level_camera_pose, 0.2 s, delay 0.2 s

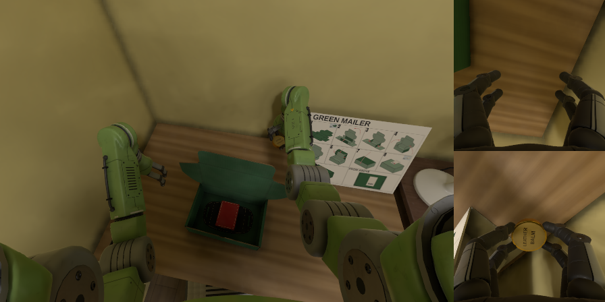R 235 724 525, 0 100 1, -60 0 80, 43, tips 19 -30 146, 18 29 146, -18 28 146, -18 -29 146. L -295 683 319, -1 100 -1, -100 -1 0, 97, tips 18 58 147, 18 -55 146, -18 -56 147, -18 56 146. Base. Camera 813, 0 84 55, 100 0 0
R559681381500600501440500580043t500500500i500500500m500500500r500500500 L426671330499600499400499500097t500500500i500500500m500500500r500500500 B500500500

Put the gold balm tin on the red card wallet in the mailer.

R559664370501600500435501576028t499526491i500461483m500463483r500539483 L426671330499600499400499500069t500489500i500520500m500519500r500480500
